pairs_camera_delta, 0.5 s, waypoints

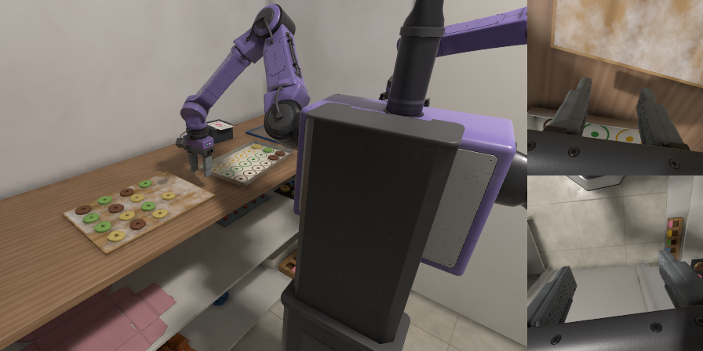R 379 -140 863, -2 89 46, -82 -27 50, 94. L -214 -18 1048, -1 89 46, -83 -27 49, 53. Base. Camera 534, 2 -89 -46

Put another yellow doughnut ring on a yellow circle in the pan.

R: position x=+0 y=+0 z=+0 | L: position x=-94 y=+50 z=-73 rotation rx=-0.2 ry=-0.2 rz=+0.3 | base forward=+0 left=+0 turn_left=+0.0
